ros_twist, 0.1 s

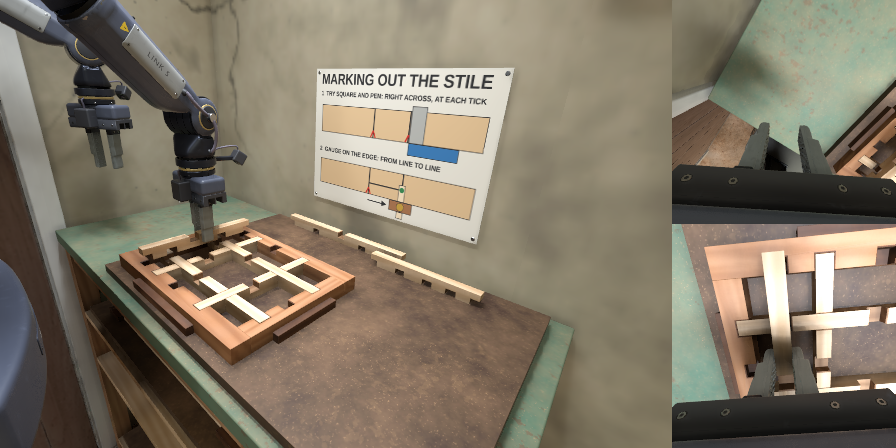R 456 35 68, 0 -1 -100, 0 -100 1, 17. L 391 300 175, 0 0 -100, 51 -86 0, 32. Base. Camera 148 -560 341, 72 60 -36, 65 -76 5

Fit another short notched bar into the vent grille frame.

right_twist: {linear: {x: 0.008, y: -0.012, z: -0.010}, angular: {x: 0.00, y: 0.00, z: 0.00}}
right_gripper: {position: 0.000}
left_twist: {linear: {x: 0.000, y: 0.000, z: 0.000}, angular: {x: 0.00, y: 0.00, z: 0.00}}
left_gripper: {position: 0.032}
cmd_vel: {linear: {x: 0.000, y: 0.000}, angular: {z: 0.00}}
